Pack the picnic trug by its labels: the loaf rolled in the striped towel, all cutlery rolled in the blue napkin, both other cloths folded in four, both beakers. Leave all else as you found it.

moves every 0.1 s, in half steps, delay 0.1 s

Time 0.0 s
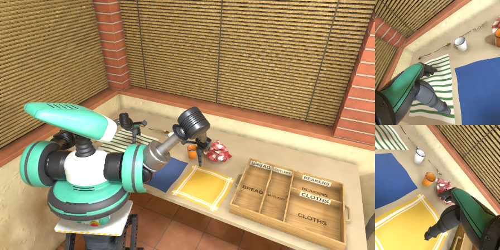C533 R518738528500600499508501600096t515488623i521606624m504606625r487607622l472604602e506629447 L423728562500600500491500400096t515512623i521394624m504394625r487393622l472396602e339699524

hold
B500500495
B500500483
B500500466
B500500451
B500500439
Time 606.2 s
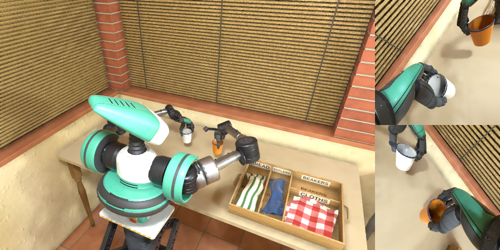C533 R548743567500600500497500600057t515511625i521585625m504583625r488578621l472581609e565673462 L500743598500600499416500446057t515489624i521417625m503416626r488422621l472421609e403695550

R548484479498504500500t499513498i500493500 L533482473
R541486482498504500500 L526486474500498500500e516488501
R534488487500504500500 L522488479
R526490490 L517490484
R518494491500502500500 L512492490
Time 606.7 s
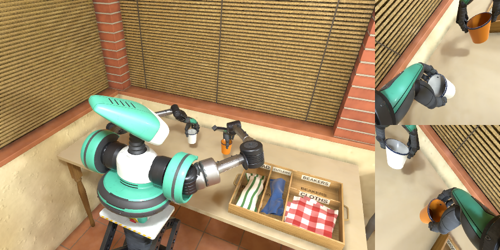C533 R561739562500600500502500600057t514512624i521585625m504583625r488578621l472581609e568674455 L508739591500600499417500445057t515489624i521417625m503416626r488422621l472421609e408693550

R509496493 L507494495
hold
L500500498500498500500
hold
R500498500t501513499
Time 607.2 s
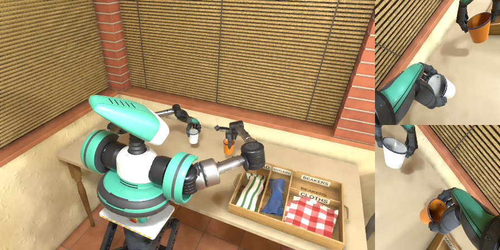C533 R562739561500600500502500600057t514512624i521585625m504583625r488578621l472581609e568674454 L510739590500600499417500444057t515489624i521417625m503416626r488422621l472421609e409693550

hold
B500497500
L498498500 B500492500
B499487500
B498481499
Li499509499m501505499 B498475499
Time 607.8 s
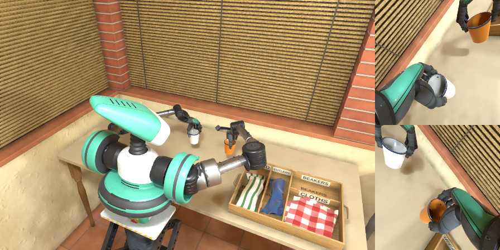C533 R565739560501600500502500600057t514512624i521585625m504583625r488578621l472581609e573674451 L513739588500600499417500444057t515489624i521417625m503416626r488422621l472421609e413693547

B499469500
B498465500
B497460499
Rt502513499 B497456499
B497451499
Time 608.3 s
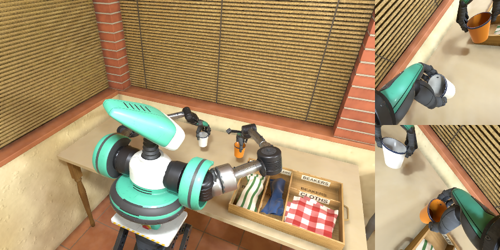C533 R582739550501600500503500600057t514512624i521585625m504583625r488578621l472581609e589674442 L529739579500600499417500444057t515489624i521417625m504416625r488422621l472421609e430693538

B497448499
B497445499
B497442499
B496439499
B496438499
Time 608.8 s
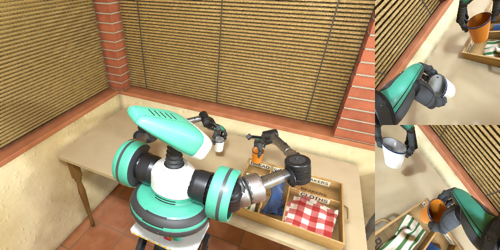C533 R607739536500600500503500600057t515512624i521585625m504583625r488578621l472581609e615674427 L554739565500600499417500445057t515489624i521417625m504416625r488422621l472421609e456693524

R500498498 B496437499
B496436498
B496436498
B496437499
B496438499
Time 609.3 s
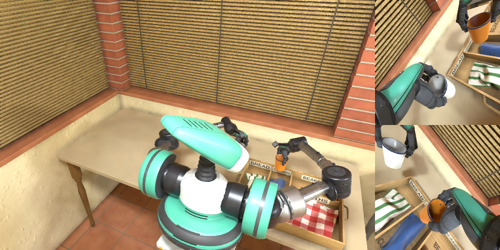C533 R637739519500600500503500600057t515512624i521585625m504583625r488578621l472581609e644674410 L584739548500600499416500445057t515489624i521417625m504416625r488422621l472421609e486693507

B496440499
B496442499
B497444499
B497447499
B497451499
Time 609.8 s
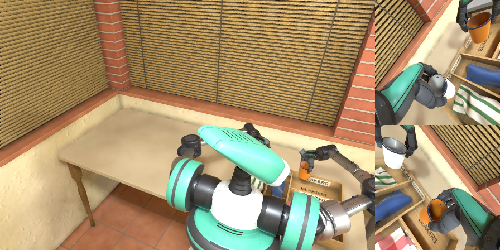C533 R664739503500600500504500600057t515512624i521585625m504583625r488578621l472581609e670674395 L611739533500600499416500446057t515489624i521417625m504416625r488422621l472421609e512693493

B497455499
B498459499
Rt499513499i499492500m501496499 B498464499
B498469500
B498474500
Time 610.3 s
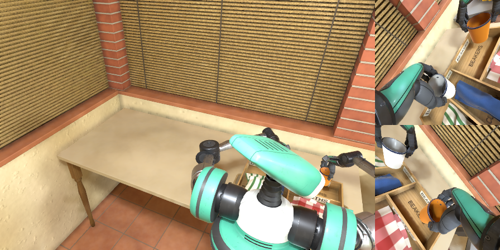C533 R683739492500600500504500600057t515512624i521585625m504584625r488578621l472581609e688674384 L631739521500600499416500446057t515489624i521417625m504416625r488422621l472421609e530693482

B499480500
B499486499
B499492499
hold
hold
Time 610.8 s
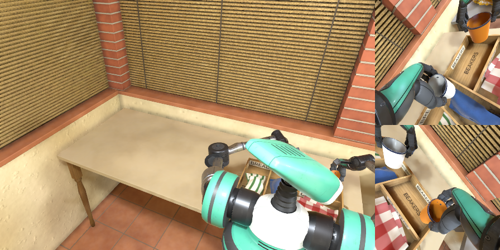C533 R690739487500600500504500600058t514512624i521585625m504584625r488578621l472581609e693674380 L638739517500600499416500446057t515489624i521417625m504416625r488422621l472421609e536693479

Rt502513499m500495500
hold
hold
R499506504
R496514510500498500500
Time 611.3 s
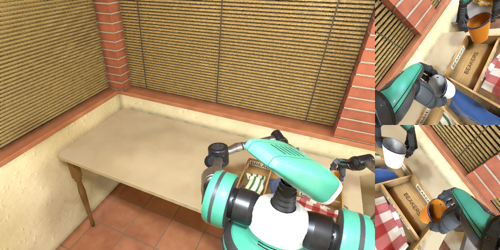C533 R690739488500600500504500600057t515512624i521585625m504583625r488578621l472581609e693674381 L638739517500600499416500446057t515489624i521417625m504416625r488422621l472421609e536693479

R494524515
R493528517500498500500
R494530515
R496530514502498500500
R496532510
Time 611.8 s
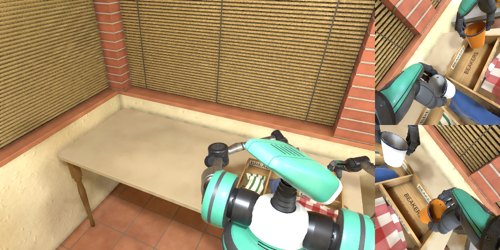C533 R688746492500600499502501600057t515512624i521585625m504583625r488578621l472581609e692677386 L638739517500600499416500446057t515489624i521417625m504416625r488422621l472421609e536693479

R497532506
R498534502
R500536502
R500536502
R500534500e496510512
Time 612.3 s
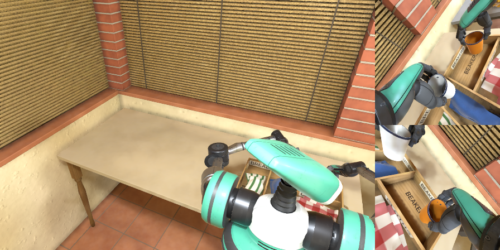C533 R688755493500600500502500600057t515512624i521585625m504583625r488578621l472581609e691682388 L638739517500600499416500446057t515489624i521417625m504416625r488422621l472421609e536693479

R500526500e497506508
R500518500e497504506
R498508500t499513499i500492500
hold
hold
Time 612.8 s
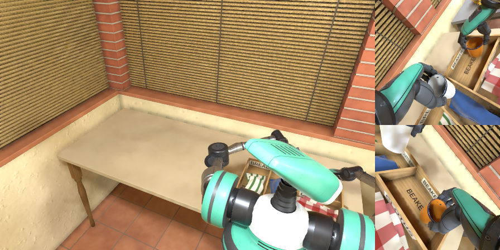C533 R688760493500600500502500600057t515512624i521585625m504583625r488578621l472581609e690683389 L638739517500600499416500446057t515489624i521417625m504416625r488422621l472421609e536693479

R500500498
hold
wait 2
R498500498t502513499
R498502500
R500504500
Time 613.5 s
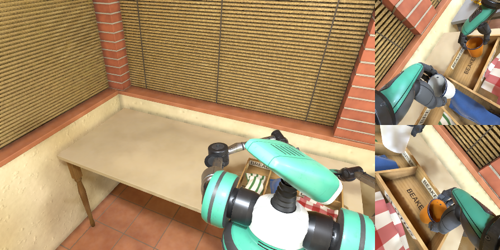C533 R688761493500600500502500600057t515512624i521585626m504584625r488578621l472581609e690683389 L638739517500600499416500446057t515489624i521417625m504416625r488422621l472421609e536693479

R500504500
R500504500
R498504500
R498504500
R500504500
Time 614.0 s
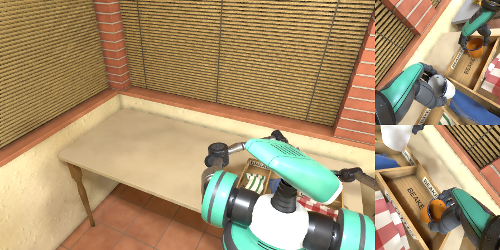C533 R688762493500600500502500600057t515512624i521585626m504583625r488578621l472581609e690684390 L638739517500600499416500446057t515489624i521417625m504416625r488422621l472421609e536693479

R500504500
R500504500
R500504500
hold
R500498500
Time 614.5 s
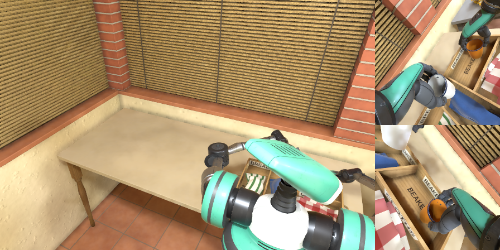C533 R688763493500600500502500600057t515512624i521585626m504583625r488578621l472581609e690684390 L638739517500600499416500446057t515489624i521417625m504416625r488422621l472421609e536693479

hold
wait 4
R500500498t500508500i500495500m500497500
Rt500501500i500499500m500499500
Rt500499500i500501500m500501500r500501500l500501500
Rt500499500i500502500m500502500r500502500l500502500
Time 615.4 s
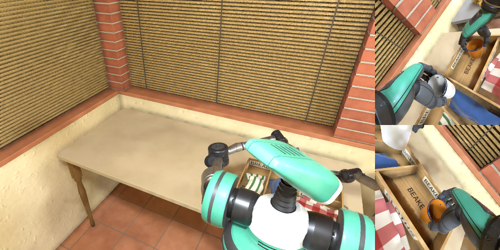C533 R688763493500600500502500600061t515510624i521586626m504585626r488579621l472582609e690684390 L638739517500600499416500446057t515489624i521417625m504416625r488422621l472421609e536693479

Rt500498500i500502500m500502500r500503500l500503500
Rt500498500i500503500m500503500r500503500l500503500
Rt500492500i500507500m500507500r500511500l501507500
Rt500490500i500508500m500508500r500514500l501510498
Rt500492500i500505500
Rl500505498
hold
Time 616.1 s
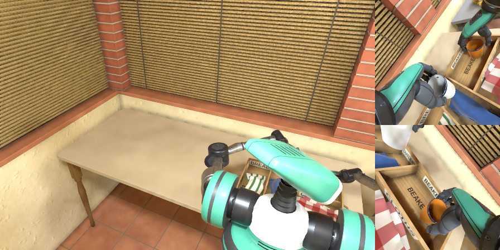C533 R688763493500600500502500600079t515500625i522595626m504593626r488594621l473591608e690684390 L638739517500600499416500446057t515489624i521417625m504416625r488422621l472421609e536693479

hold
Rl499502499
hold
R498498500
hold
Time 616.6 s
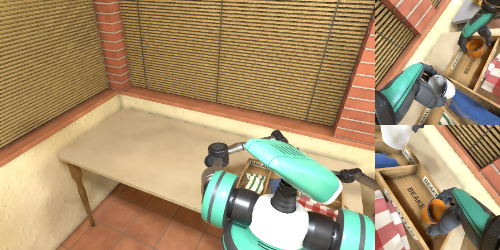C533 R688763493500600500502500600080t515499625i522595626m504594626r488595621l473592608e690684390 L638739517500600499416500446057t515489624i521417625m504416625r488422621l472421609e536693479

hold
R500482500
R500464500
R500456500
R498458500
R498458500498500500500
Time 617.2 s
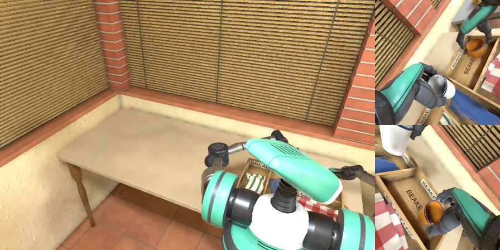C533 R688758493500600500502500600080t515499625i522595626m504594626r488595621l473592608e691682389 L638739517500600499416500446057t515489624i521417625m504416625r488422621l472421609e536693479

R500460500
R500474500
hold
hold
hold
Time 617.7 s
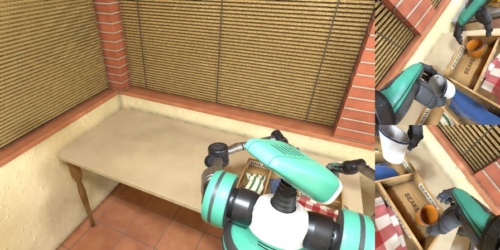C533 R688750493500600500502500600080t515499625i522595626m504594626r488595621l473592608e691679388 L638739517500600499416500446057t515489624i521417625m504416625r488422621l472421609e536693479

R501496494 L507500497
R504492488 L513502492
R509488481 L520502487
R510486475 L525504486
R511482471 L531504485
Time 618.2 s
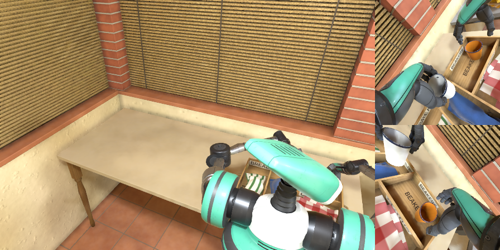C533 R689749491500600500502500600080t515499625i522595626m504594626r488595621l473592608e692679385 L641739516500600499416500446057t515489624i521417625m504416625r488422621l472421609e538693479

R511480471e509484469 L533506483502498500500
R513480470 L535506483
R513480470 L535506483
R511480469 L535506481
R511480469 L535504481
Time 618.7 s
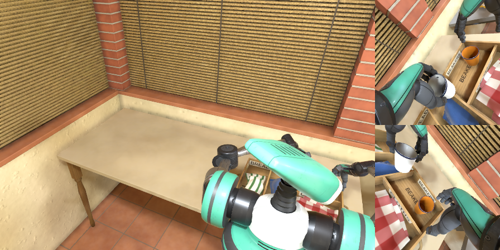C533 R692744483500600500502500600080t515499625i522595626m504594626r488595621l473592608e695676377 L650741512500600500416500445057t515489624i521417625m504416625r488422621l472421609e546693477

R513480470 L533504483500498500500
R513480468 L533506483
R513480468 L533508485
R511478469 L531510485
R511478469 L524514488
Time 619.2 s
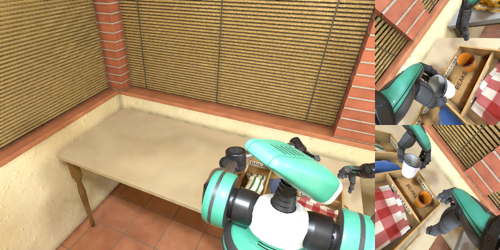C533 R696739475500600500502500600080t515499625i522595626m504594626r488595621l473592608e696675368 L659743507500600499417499444057t515489624i521417625m504416625r488422621l472421609e555694473

R511480469 L520518489
R511480469 L515524492502498498500
R513480470 L511526494
R513480470 L507532495
R511480469 L502534498e507510495
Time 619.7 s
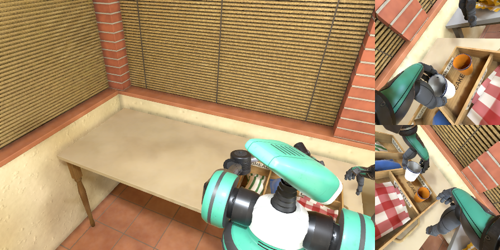C533 R699733466500600500502500600080t515499625i522595626m504594626r488595621l473592608e697675358 L663750505500600500417500444057t515489624i521417625m504416625r488422621l472421609e561697470

R511482471 L500534500e505508497
R510482475 L500530500500500500500
R510486477 L500528500
R507488481 L500524500
R504490485 L500518498
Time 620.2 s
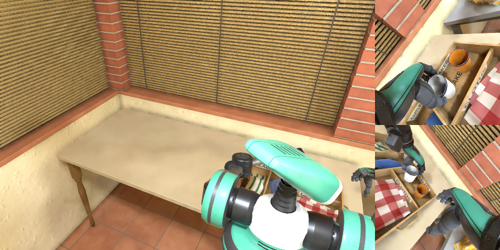C533 R702729460500600500502500600080t515499625i522595626m504594626r488595621l473592608e697676352 L663759505500600500417500444057t515489624i521417625m504416625r488422621l472421609e562700468

R504492488 L500512500
L498506502
R500498498
Li500508500m500505499
hold
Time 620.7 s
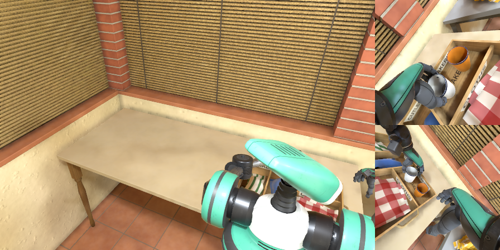C533 R702728458500600499502501600080t515499625i522595626m504594626r488595621l473592608e697676350 L663761505500600500417500444057t515489624i521417625m504416625r488422621l472421609e562701468

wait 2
L500500498
hold
L500502500
L500504500
L500506498
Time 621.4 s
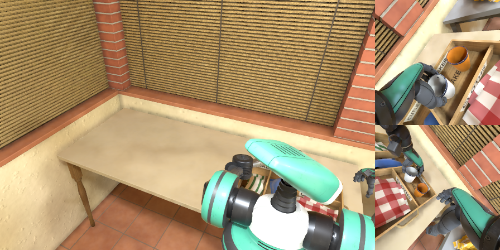C533 R703728458500600499502501600080t515499625i522595626m504594626r488595621l473592608e697676350 L663761505500600500417500444057t515489624i521417626m504416625r488422621l472421609e562701468

L500506498
L500504500
L500504500
L500504500
L498506500
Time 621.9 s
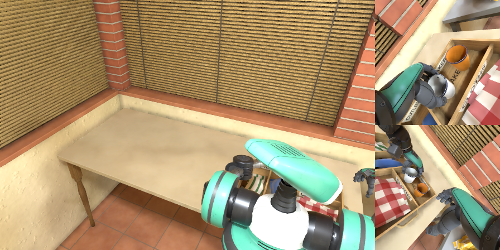C533 R703728458500600499502501600080t515499625i522595626m504594626r488595621l473592608e697676350 L664763505500600500417500444057t515489624i521417626m504416625r488422621l472421609e563702467

L498504500
L500498500
L500498500
hold
hold
hold
